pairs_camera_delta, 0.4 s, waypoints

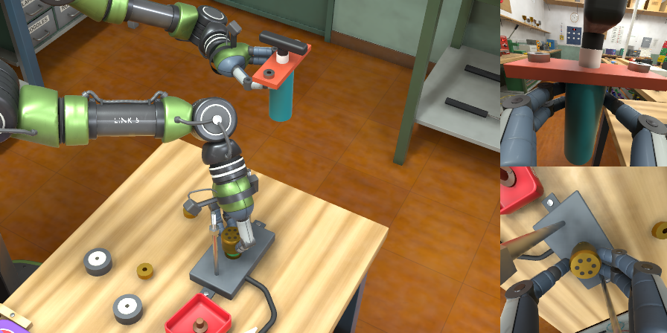R -30 125 1188, -1 70 71, -50 -62 61, 32, tips 0 -24 144, 12 25 146, -12 24 146. L 62 -183 1344, 86 36 -36, -51 61 -61, 40, tips 0 30 145, 12 -27 145, -12 -27 146. Base. Camera 1003, 0 -70 -71

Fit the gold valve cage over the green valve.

R: position x=+0 y=+6 z=+7 rotation rx=-0.1 ry=+0.2 rz=-0.2 grip=-15 thumb thumb_x=+0 thumb_y=+18 thumb_z=-6 index index_x=+0 index_y=-16 index_z=-4 middle middle_x=+0 middle_y=-16 middle_z=-5 | L: position x=+0 y=-1 z=-1 grip=-15 thumb thumb_x=+0 thumb_y=-44 thumb_z=-21 index index_x=+0 index_y=+36 index_z=-16 middle middle_x=+0 middle_y=+37 middle_z=-17 | base forward=+0 left=+0 turn_left=+0.0
